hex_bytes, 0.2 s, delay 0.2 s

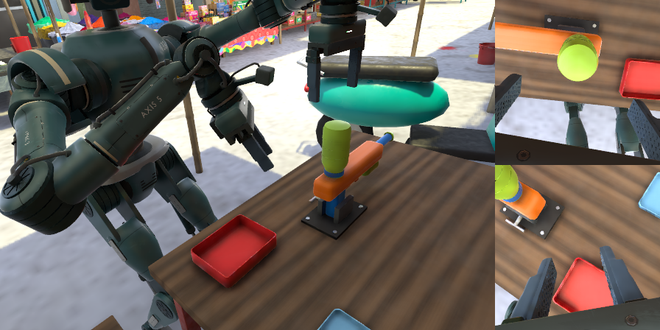R 13 287 519, 49 87 -2, -2 -1 -100, 46. L 159 200 627, 0 100 0, -78 0 -63, 110. Base. Camera 1313, -4 50 86, 100 7 0

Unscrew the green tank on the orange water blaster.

80080080080080080094884E7EA9FC7FF8028B14A7800800800
